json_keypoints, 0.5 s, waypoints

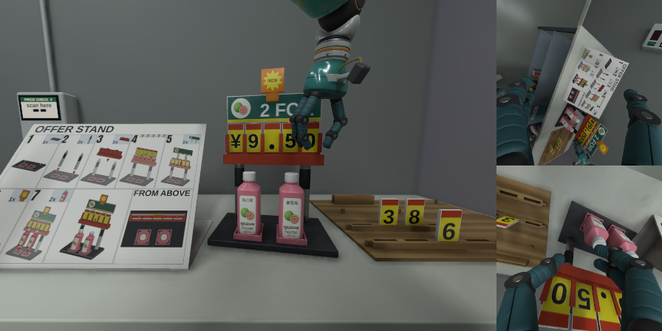R 318 -424 238, 17 -9 -98, 46 89 -1, 42, tips 0 -30 145, 12 29 147, -12 29 146. L 397 278 415, 56 -36 -74, 71 -25 66, 126, tips 0 75 145, 12 -74 147, -12 -74 147. Base. Head -46 6. Camera 172 -66 224, 69 -71 -11, -72 -70 0
{"right": {"points": [297.6, -413.3, 356.3, 303.2, -451.8, 238.6, 331.9, -397.1, 238.3], "thumb": [0.0, -29.7, 145.2], "index": [11.5, 29.3, 146.7], "middle": [-11.5, 29.0, 146.4]}, "left": {"points": [330.0, 321.6, 504.7, 449.4, 260.2, 463.2, 345.3, 296.3, 367.3], "thumb": [0.0, 75.1, 145.4], "index": [11.5, -74.0, 146.6], "middle": [-11.5, -74.0, 146.6]}, "base": [0.0, 0.0, 0.000], "head": [-0.798, 0.106]}

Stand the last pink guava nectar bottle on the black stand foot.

{"right": {"points": [221.6, -442.3, 412.7, 226.7, -481.7, 295.3, 255.7, -426.5, 294.5], "thumb": [0.0, -29.4, 145.1], "index": [11.5, 29.1, 146.8], "middle": [-11.5, 29.7, 146.8]}, "left": {"points": [329.7, 321.6, 504.8, 449.1, 260.3, 463.3, 344.9, 296.4, 367.5]}, "head": [-0.796, 0.106]}
